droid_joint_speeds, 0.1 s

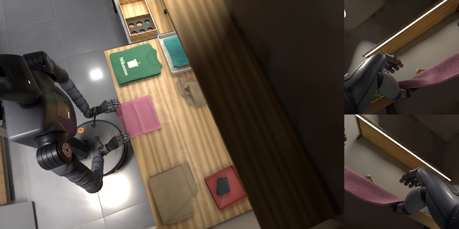R joints 8 29 -94 73 -104 -99 136, 333 -119 775, 96 14 -25, 25 4 97, 60, tips 15 11 125, 21 85 126, 4 86 125, -13 85 122, -28 88 109. L joints -3 24 -75 72 -118 -88 138, 333 91 774, 96 -14 -26, -26 3 -97, 62, tips 15 -11 125, 21 -88 126, 4 -88 125, -12 -86 122, -27 -84 111. Torso joints 756. Base. Camera 431 -467 2136, 17 27 -95, 94 -34 7

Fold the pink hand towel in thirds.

[-0.02, 0.03, -0.01, 0.06, -0.02, -0.01, -0.03, 0.39, -0.004, 0.016, -0.010, -0.001, -0.018, 0.001, 0.000, -0.017, 0.000, 0.000, -0.018, 0.000, -0.004, -0.013, -0.001, -0.02, 0.02, 0.00, 0.05, 0.00, 0.00, -0.02, 0.50, 0.010, -0.141, -0.009, 0.000, 0.088, 0.002, 0.000, 0.052, 0.000, 0.000, 0.015, 0.000, 0.003, 0.020, 0.005, 0.000, 0.000, 0.000, 0.00]
